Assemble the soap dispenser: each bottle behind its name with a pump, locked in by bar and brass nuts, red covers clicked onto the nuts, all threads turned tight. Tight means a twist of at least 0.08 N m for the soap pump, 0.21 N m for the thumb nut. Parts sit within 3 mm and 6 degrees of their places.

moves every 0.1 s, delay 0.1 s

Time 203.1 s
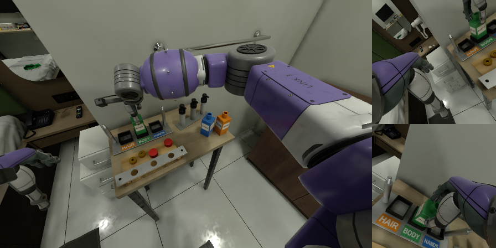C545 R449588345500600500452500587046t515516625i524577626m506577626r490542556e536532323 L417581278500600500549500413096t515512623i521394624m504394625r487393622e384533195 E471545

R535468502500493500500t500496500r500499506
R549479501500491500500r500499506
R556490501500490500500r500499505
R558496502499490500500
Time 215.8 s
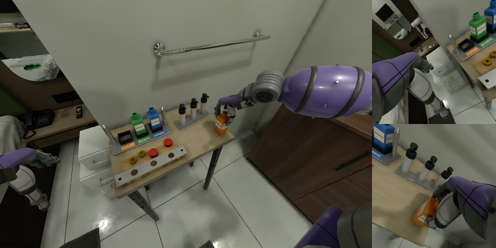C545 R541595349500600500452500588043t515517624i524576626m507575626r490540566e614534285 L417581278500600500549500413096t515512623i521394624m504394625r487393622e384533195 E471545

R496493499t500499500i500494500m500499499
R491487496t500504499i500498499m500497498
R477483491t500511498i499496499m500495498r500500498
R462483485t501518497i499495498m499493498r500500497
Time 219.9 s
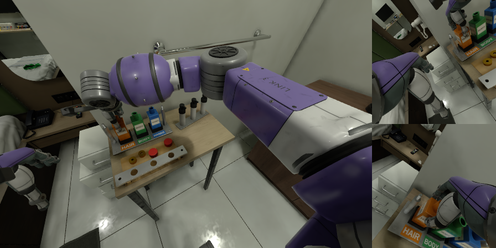C545 R433590337501600500450500587039t515518624i523572625m506572625r489542556e520532319 L417580278500600500549500413096t515512623i521394624m504394625r487393622e384532195 E471545

R500506500
R500504500
hold
hold
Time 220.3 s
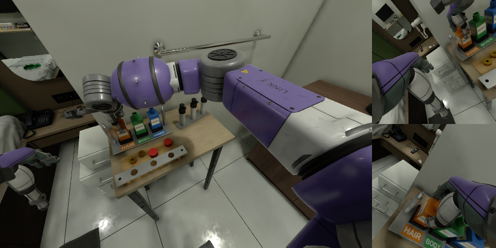C545 R433592337501600500450500587039t515518624i523572625m506572625r489542556e520534319 L417580278500600500549500413096t515512623i521394624m504394625r487393622e384532195 E471545

R500500500
Li499500500m500508500r500502501
Li497500500m500530494r500525500
Li495500500m501553474r501555484
Li495500500m502552453r502560458
Lm502531456r503540446
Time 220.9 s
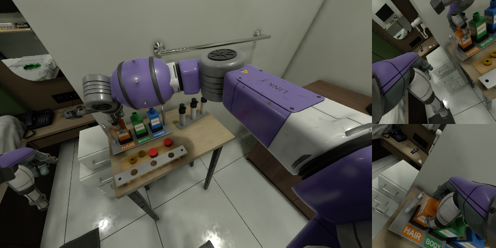C545 R433592337501600500450500587039t515518624i523572625m506572625r489542556e520534319 L417580278500600500549500413081t515512623i517395624m505437611r488434616e384532195 E471545

Lr502513463
Lr501502483
Lm500501498r500500495
hold
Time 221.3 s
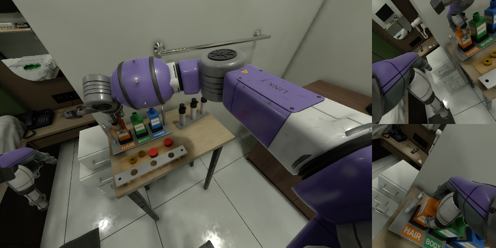C545 R433592337501600500450500587039t515518624i523572625m506572625r489542556e520534319 L417580278500600500549500413072t515512623i515395624m506456575r490460568e384532195 E471545

Lr500500498
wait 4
Rt500509499i500496500m500496499 L501501500t500495502i500511502
Rt499500500i500499500m500499500 L503502501t500489502i500517502
Rt500499500i500501500m500501500 L506504503t500489501i500516501
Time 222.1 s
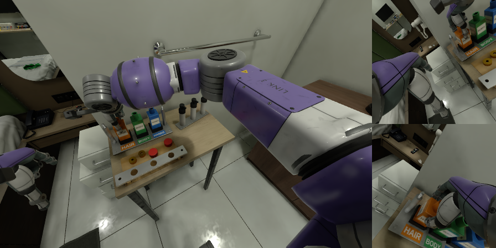C545 R433592337501600500450500587039t515518624i523572625m506572625r489542556e520534319 L417580278500600500549500413070t515512623i515397624m506457574r490460566e384532195 E471545

R500499500t500499500i500502500m500502500 L508506504t500488500i500511500
R500493500t500499500i500503500m500503500 L510508505t500490500i500510500
R501484500t500498500i500503500m500503500 L513509505t500489500i500505500
R505471498t500494500i500507500m500508500r500499503 L516511507t500490500i500504500
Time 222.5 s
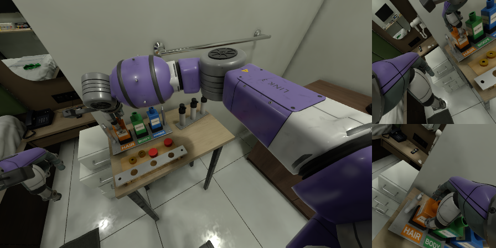C545 R433591336501600500450500587043t515516624i524575625m506574626r489542556e520533319 L420582279500600500549500413046t515497625i515415626m506457574r490460566e384533199 E471545

R511464495t500495500r501498506 L518512508t500486499i501513498m500500499r500500499
R521470490t500497500i500505500r501498507 L519513508t500501500i500502500m501500500r499500500
R532483485r500499506 L520514509t500500499i500501500m501500500r500500501
R541501481500501500500r500500504 L520514509t500502500i499494501m500500501r500500501
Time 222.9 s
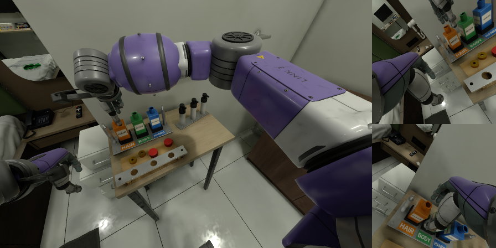C545 R439578334501600500450500587056t515511624i524581625m506582626r490540563e525526320 L428588283500600500549500413031t515486624i516424625m507457574r490460566e384536209 E471545

R546513480 L519514509t500499500m499500500
R550522480 L519515509e506507524
R550524482 L519514509
R551525484 L519513508500501500500
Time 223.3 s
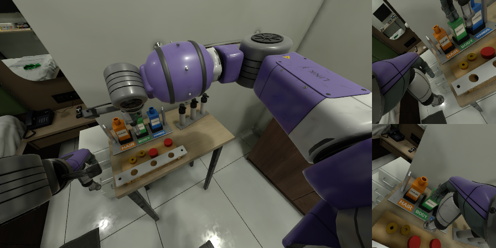C545 R455582327500600501451499587056t515511624i524582625m506582626r490540565e541528323 L435593286500600500549500413033t515487624i515420626m506457574r490460566e387540219 E471545

R551525486 L517512507
R552523489499501500500 L514510507
R552523490 L512509505
R548521492 L510507504
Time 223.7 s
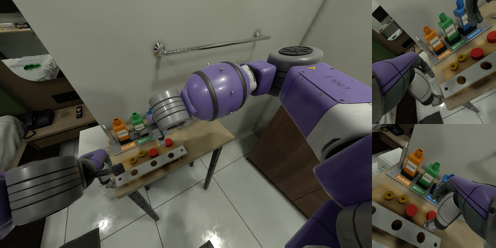C545 R479594321500600500452499588056t515511624i524582625m506582626r490540566e560533322 L443599290500600500548500412033t515487624i515420626m506457574r490460566e390544227 E471545

R540518494 L508505503
R530514496 L505504502
R520509497 L503503502
R509504499
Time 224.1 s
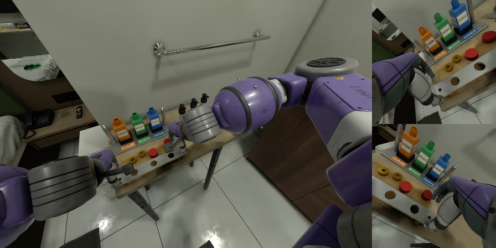C545 R494600318500600500452500588056t515511624i524582625m506582626r490540566e577537317 L446601291500600500548500412033t515487624i515420626m506457574r490460566e392547231 E471545

R503502500
hold
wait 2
Rt500498501i499504501m500495498
Rt500491501i497512501m499481489
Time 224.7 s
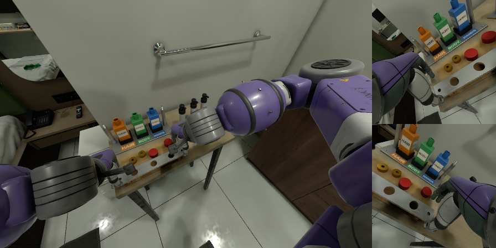C545 R495601318500600500452500588056t515511624i524582625m506582626r490540566e579538316 L446602291500600500548500412033t515487624i515420626m506457574r490460566e392547232 E471545

Rt500483500i494519500m499468471
Rt500480498i493518498m500468458
Ri494511497m502482463
Rm501493478
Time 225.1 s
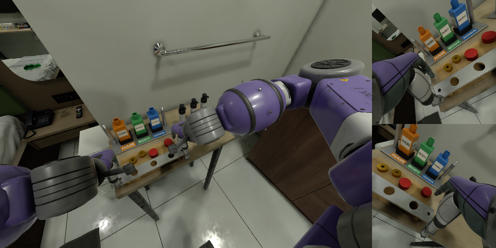C545 R495601318500600500452500588067t515492624i517603625m506547590r490540566e579538316 L446601291500600500548500412033t515487624i515420626m506457574r490460566e392547232 E471545

Ri499502499
Rm500499496
hold
hold
hold
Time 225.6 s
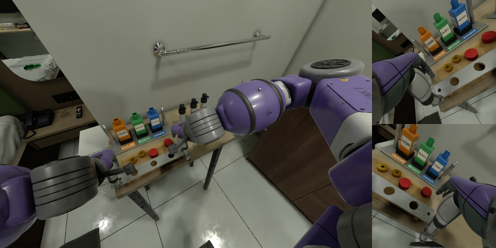C545 R495601318500600500452500588071t515488623i515605624m506544575r490540566e579538316 L446601291500600500548500412033t515487624i515420626m506457574r490460566e392547232 E471545

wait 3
R500505500t501504501i500489502 L500504500
R500510500t501510501i500483502 L500510499
R500514500t500513501i500484501e497504501 L500514499e500505499
R500515500t500513500i500488500e497504501 L500515499e500505499
R500514500t500512500i500490500 L500513500e501505500
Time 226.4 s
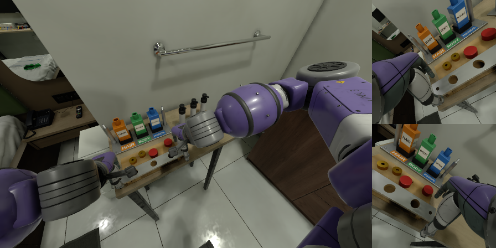C545 R495604318500600500452500588054t515497624i515590626m506544574r490540566e579539316 L446605291500600500548500412033t515487624i515420626m506457574r490460566e392548231 E471545

R500511500t500512500i500495500 L500511500
R500506500t500506500i500496500 L500506500
Rt500504500
Rt500501500i500497500
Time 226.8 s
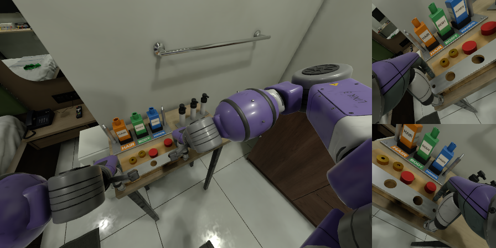C545 R495609318500600500452500588038t515510624i515582625m506544574r490540566e578541316 L446609291500600500548500412033t515487624i515420626m506457574r490460566e393550231 E471545

Rt500506500i500492500m500500498r500500499
Rt500503500i500497500m500500499r500500501 Lt500497500i500503500
Rt500504500i500495500m500500501 Lt500495500i500505500
Rt500504500i500495500m500500501r500500501 Lt500495500i500505500
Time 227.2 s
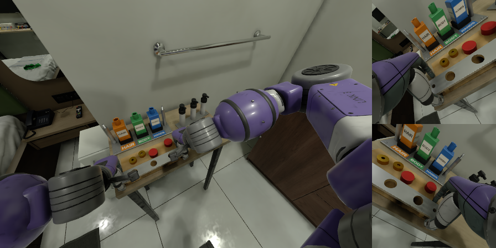C545 R495609318500600500452500588030t515515624i515576625m506544573r490540565e578541316 L446609291500600500548500412033t515486624i515420626m506457574r490460566e393550231 E471545

Lt500495500i500506500
Rt500504500i500495500 Lt500496500i500506500
Rt500504500i500495500 Lt500496500i500506500
Rt500501500i500498500 Lt499500500
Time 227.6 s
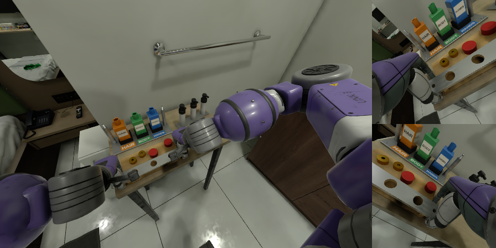C545 R495609318500600500452500588024t515518624i515572626m506543574r490540566e578541316 L446609291500600500548500412024t515481624i515427626m506457574r490460566e393550231 E471545

Rt500510498i501490497m500500499r500500498 Lt500491499i501510498m500500499r500500499
R500499500t501520495i502481494m500500497r500500497 L500499500t501481496i502519495m500500497r500500497
R500493501t502526493i503475492 L500492501t502473492i503526491
R498483503m500500497r500500497 L499483503m500500497r500500497
R494471511t502526493i504475492m500500497r500500497 L494471510t502473492i504526491m500500497r500500497
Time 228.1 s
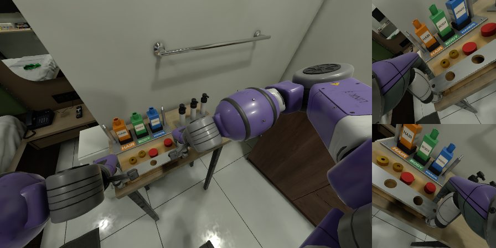C545 R495607318500600500452500588021t515520624i515569625m506544571r490540564e578540316 L446607291500600500548500412020t515479624i514430625m506457571r490460564e393550231 E471545

R489463520m500500497 L488463520m500500497e497476503
R483462531m500500497r500500497 L482462531m500500497r500500497e498473505
R479466539 L478466539e501478507
R476469544m500500497r500501497 L476469544m500500497r500499497e503483509
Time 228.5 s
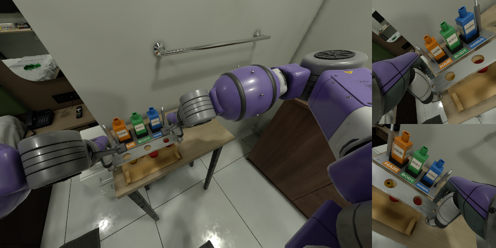C545 R490593328500600500452500588021t515520624i515569625m506544568r490540560e577533317 L440593300500600500548500412020t515479624i514430625m506457568r490460560e392541233 E471545

R475470546 L475470546e505484512
R475472546 L475472546m500500497r500499497e506485513
R475473545m500501497r500501498 L475473544e509487516
R478481541 L478481540e509491515
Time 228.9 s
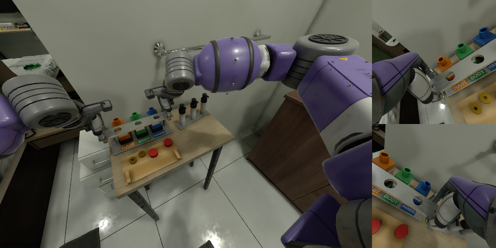C545 R481583344500600499452501588021t515520624i515569625m506544565r490541558e569527320 L432583317500600499548499412020t515479624i514430625m506457565r490459558e394535237 E471545

R481491535 L481491535m500499499r500499499e509496514
R488502523 L487502524
R494510511 L493509512
R499510503 L498510503
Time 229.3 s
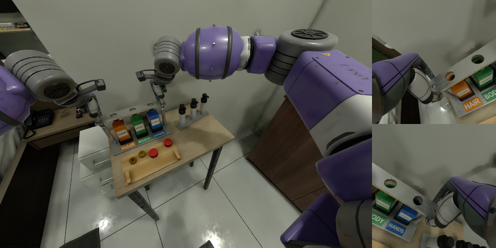C545 R473579358500600499452501588021t515520624i515569625m506545563r490542556e560526322 L424579331500600499548499412021t515479624i514430625m506456563r490458556e398532243 E471545

hold
R500500500
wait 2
R500501500 L500501499
R500503500 L501503499500499499500
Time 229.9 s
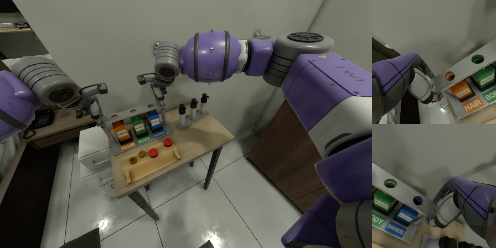C545 R473581359500600500452500588021t515520624i515569625m506545563r490542556e559527322 L423581332500600500548500412021t515479624i514430625m506456563r490458556e398534244 E471545

R500505500499500499500 L501505499
R500505500 L500505500
R500505500 L500506500
R500505500 L500506500
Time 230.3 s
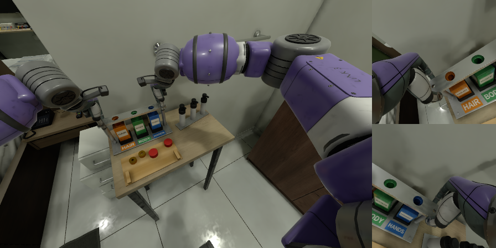C545 R473583359501600499452501588021t515520624i515569625m506545563r490542556e558528322 L423582331501600500549500413021t515479624i514430625m506456563r490458556e398535243 E471545

R500506500 L500506500
R500506500 L500506500
R500506500 L500506500
R501506500 L500506500
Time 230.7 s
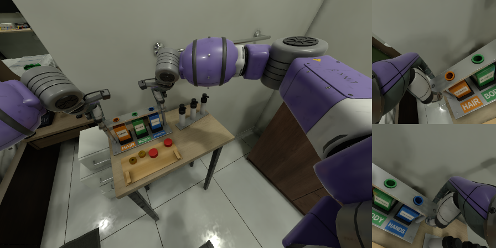C545 R473585359501600499452501588021t515520624i515569625m506545563r490542556e558529322 L423585331501600500549500413021t515479624i514430625m506456563r490458556e398536243 E471545

R501506500 L500505500
R500505500 L500505500
R500503500 L500503500
hold
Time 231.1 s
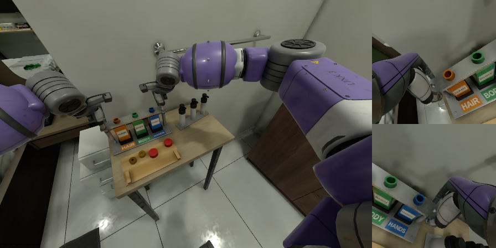C545 R473587359501600499452501588021t515520624i515569625m506545563r490542556e558530322 L423587331501600500549500413021t515479624i514430625m506456563r490458556e398537243 E471545

hold
Rt502520496i503481495r500501500 L500500500t501479495i503520495m500499500r500499500
Rt501507499i501493499 L500500500500501500500t500493499i501507499m500499500r500499500
Rt500499500i500501500r500499500 Lt500501500i500499500m500501500r500501500
R500499500t500499500r500499500 L500499500500500500500i500499500m500501500r500501500
R500493500t500498500i500502500 L500494500t500502500i500499500
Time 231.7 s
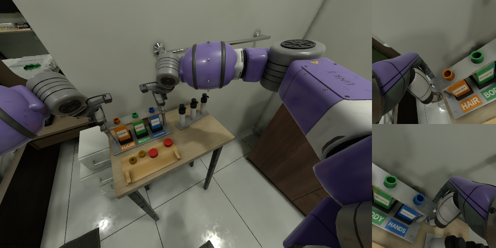C545 R473587359501600499452501588023t515519624i516570625m506545563r490543556e558530322 L423588331501600500548500412023t515480624i514429626m506455563r490457556e398538243 E471545

R500486499500499500500t500498500i500502500 L500488499t500502500i500498500
R502478493t500495500i500506500m500500502r500500502 L499482494t500505500i500495500m500500502r500500502
R504476485501499500500t500495500i500508500m500499506r500499505 L498480488500501500500t500506500i500492500m500500506r500501505e494487492
R507486474501499501500r500498506 L496487478i501494500r500502506
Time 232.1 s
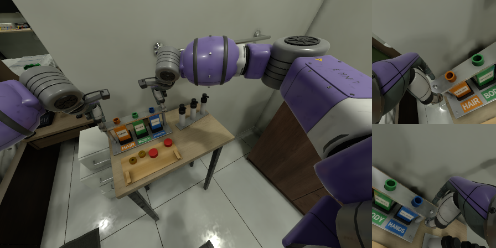C545 R473582358501600499451501587027t515516624i515573625m506545563r490542556e559528322 L423584331500600500548500412027t515483624i514426626m506456563r490458556e397536243 E471545

R508501464t500499500m500500506r500498506e513496497 L494499468500502500500m500500506r500502506
R501514456500498500500m500500506r500499505 L493512461500502500500t501500500m500500506r500501505
R490520452501497500500 L492519457500503500500r500500504
R479524454501497500500 L492522456499503500500
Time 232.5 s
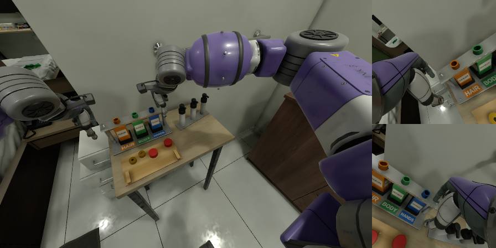C545 R475581345500600501450499586034t515513624i515580625m506544571r490540564e563526321 L421582319500600500546500411034t515487624i515420626m506456571r490460563e391535233 E471545

R472523457500498501500m500500501r500501501 L492523456499503500500m500500501
R468523460500498501500 L493524458500503500500e489508458
R469524463501498501500 L493525461500503500500e492505461
R473527468501498501500 L494527468499503500500
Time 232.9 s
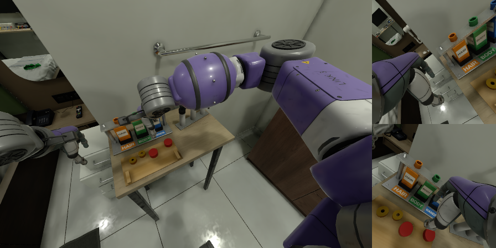C545 R465590327499600502447498585033t515513624i515580625m506544574r490540566e552531323 L418591301500600501542501409033t515487624i515420626m506456574r490460566e386539216 E471545

R480527476500498500500 L496526478
R488524486500499500500 L498522488500501500500
R494517494 L499514495
R499510498 L500507499
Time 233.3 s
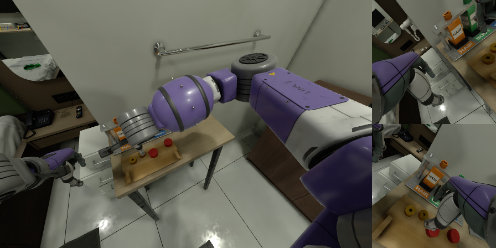C545 R457600317499600503445497583033t515513624i515580625m506544574r490541566e540537323 L417600291500600500540500408033t515487624i515420626m506456574r490460566e384542206 E471545

hold
hold
hold
R499504501t500503500i500497500
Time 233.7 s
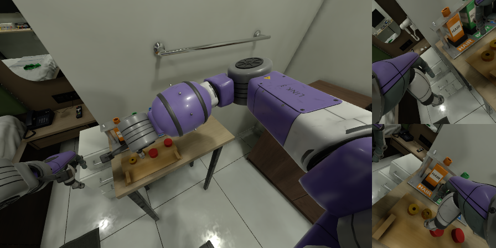C545 R456603316498600503445497583033t515513624i515580625m506544574r490541566e539539323 L416603291500600500540500408033t515487624i515420626m506456574r490460566e384543205 E471545

R499509501t500505500i500495500 L500500500
R500514501t500505500
R500515501t500505500i500496500
R500514501t500506499i500494499
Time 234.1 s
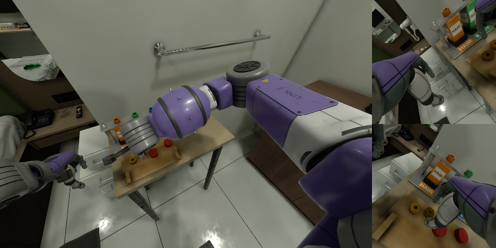C545 R456607316498600503445497583027t515518624i515575625m506544574r490541566e539541322 L416603291500600500540500408033t515487624i515420626m506456574r490460566e384543205 E471545

R500511500t500501500i500499500
Rt500505499i500494499
R500501500t500499500i500502500
Rt500499500
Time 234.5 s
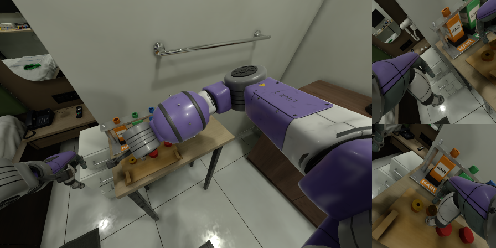C545 R456611316498600503445497583020t515522624i515571625m506544574r490541566e538544322 L416603291500600500540500408033t515487624i515420626m506456574r490460566e384543205 E471545

hold
Rt500501501i500499501 Lt500497500i500503500
Rt500504500i500497500 L500500500500501500500t500495500i500505500
Ri500496500 Li500505500
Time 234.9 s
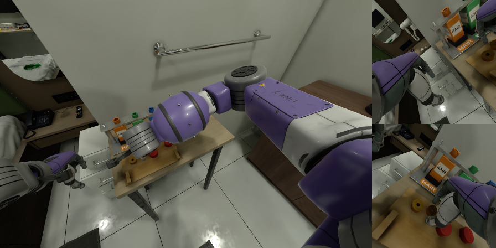C545 R456611316498600503445497583023t515521624i515573625m506544574r490541566e538544322 L416603291500600500540500408033t515486624i515420626m506456574r490460566e384543205 E471545

Rt500505500i500495500 Lt500499500i500501500
Rt500504500 Lt500496499i500505499
Ri500496500 Lt500499500i500502500
Rt500504500i500495500 Lt500497500i500504500
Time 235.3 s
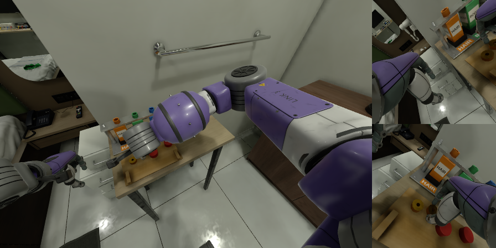C545 R456611316498600503445497583015t515526624i516568625m506544574r490541566e538544322 L416603291500600500539500408025t515481624i515426625m506456574r490460566e384543205 E471545

Rt500499500i500495500 Lt500492499i501508499m500500498r500500498
R500499500t500501500i499500500 Lt500499500i500499500m500500501r500500501
R500494500t500506498i500495498 Lm500500501r500500501
R501486501t501513497i501491497m500500497r500500497 L501500501r500500501
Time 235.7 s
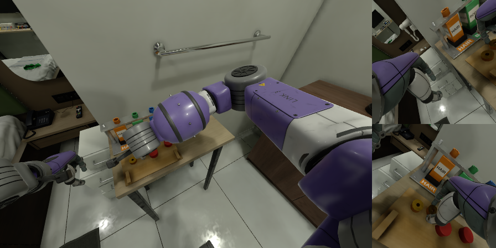C545 R456610316498600503445497583014t515525625i515566626m506544574r490541566e538543322 L416603291500600500539500408019t515477624i516429625m506457574r490460565e384543205 E471545

R504474507t501516496i502486496e509480503 L506500504
R509465515500501500500m500500497r500500497 L514500508500499500500
R515462525500502500500m500500497r500500497 L527500514t500501500
R520465532500502500500t501512497i502488497m500500497 L538500520501500500500
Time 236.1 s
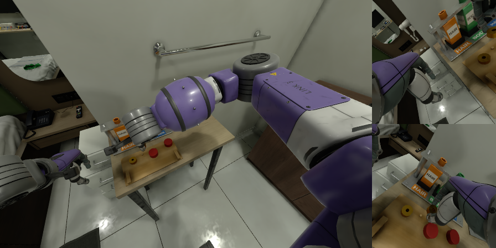C545 R458599320498600503446496584011t515528624i515565625m507544571r490541563e542537323 L420603293500600500540500408023t515480624i515426625m506456574r490460566e385543208 E471545

R523469537500502500500t501514496i502487496m500500497r500500497 L545500525502500501500e514509549
R523471540500502500500m500500497r500500497 L548500526e519508553
R522472542500502500500m500500497 L546499525501499501500e521507550
R520473542500503500500m500500497r500501497 L539500521501499500500e522506542
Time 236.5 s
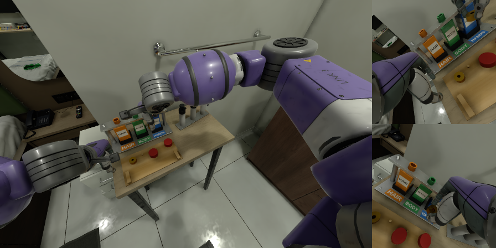C545 R467587336498600503448497585011t515528624i515565625m507544567r490541559e554529323 L438603303499600502540502408024t515480624i515426625m506456574r490460566e390547227 E471545

R516474542 L528500515
R511476541500502500500m500501498 L518500509
R506486538501502500500m500501498r500501499 L509500505
R502498529
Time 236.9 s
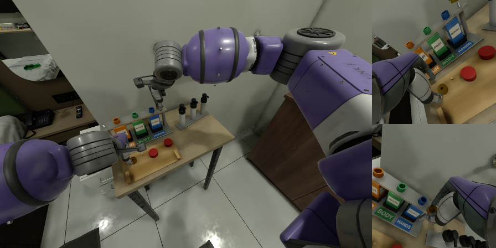C545 R473576353498600503451497587011t515528624i515565625m507544564r490542557e562525321 L449603309499600503540503409024t515480624i515426625m506456574r490460566e397549240 E471545

R500508517
R500511507500501500500t501509498i501491498r500501499
R500508501t501505499i501495499r500501500
Rm500500501r500500501
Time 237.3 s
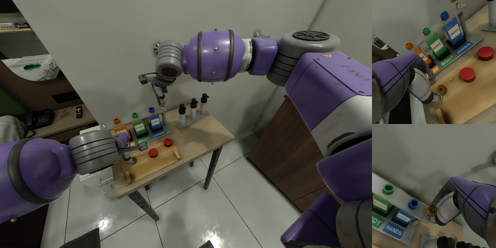C545 R473579359498600503452497588012t515528624i515565625m507545563r490543556e561526322 L449603309499600503540503409024t515480624i515426625m506456574r490460566e398549241 E471545

R500500500t500505499i501494498
Rm500500502
L500501500
L500505500
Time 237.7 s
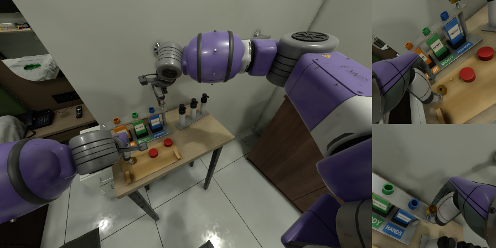C545 R473580359498600503452496588012t515527624i516565625m507545564r490543557e561527322 L449603309499600503540503409024t515480624i515426625m506456574r490460566e398549241 E471545

L499510499
L499513499
L499515500
L500514500
